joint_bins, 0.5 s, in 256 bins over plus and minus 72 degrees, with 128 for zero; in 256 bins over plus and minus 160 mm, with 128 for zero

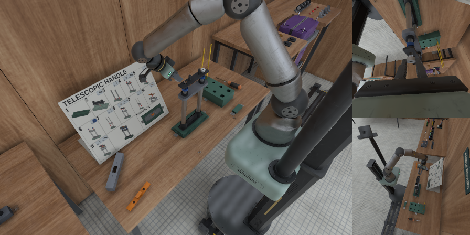R joints -27 32 1 98 -30 83 -34, 470 107 1070, -17 -65 -74, 97 -26 0, 22. Torso joints 584. Base. Camera -45 653 1633, 46 -49 -74, -72 -69 0

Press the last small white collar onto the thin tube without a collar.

130 126 127 135 126 123 128 0 128 128 128 128
